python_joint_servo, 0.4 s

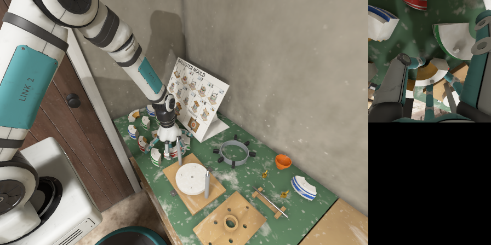R joints -10 40 115 -10 28 129, 509 58 26, -3 -9 -100, -33 -94 10, 60, tips 0 -29 147, 111 -36 130, 25 34 147, -25 34 146, -112 -36 129. Torso joints 733. Base. Camera 207 -376 645, 50 56 -66, 71 -70 -6
arm.servo_j([-0.172, 0.691, 2.013, -0.178, 0.488, 2.244])
arm.gripper.move(0.060)
arm.move_thumb(0.000, -0.029, 0.147)
arm.move_index(0.111, -0.036, 0.130)
arm.move_middle(0.025, 0.034, 0.147)
arm.move_ring(-0.025, 0.034, 0.146)
arm.move_little(-0.112, -0.036, 0.129)
torso.move(0.733)
base.move(0.000, 0.000, 0.000)

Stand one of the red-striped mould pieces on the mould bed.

arm.gripper.move(0.030)
arm.move_thumb(0.000, -0.016, 0.146)
arm.move_middle(0.018, 0.025, 0.147)
arm.move_ring(-0.019, 0.026, 0.146)
arm.move_little(-0.112, -0.037, 0.129)
